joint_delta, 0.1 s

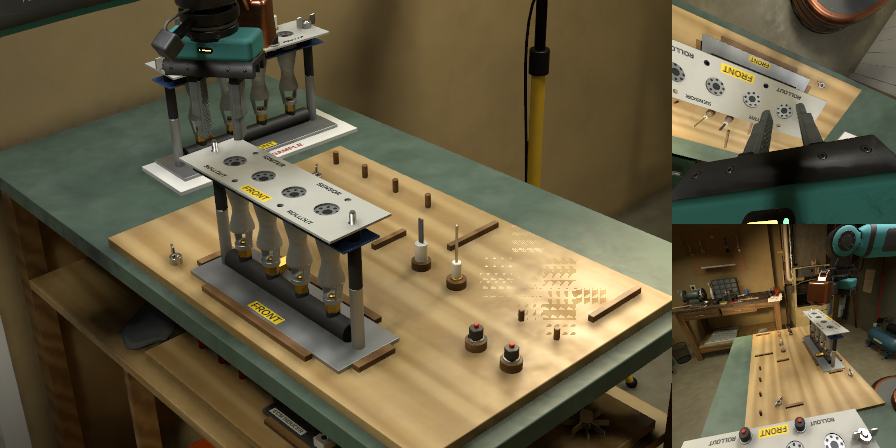R joints -4 -5 91 -1 94 -45, 599 32 1093, 0 -1 -100, -75 66 -1, 34. Camera 218 -1101 1608, 37 79 -48, 89 -44 -5

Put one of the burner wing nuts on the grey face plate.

R441480525504497308500
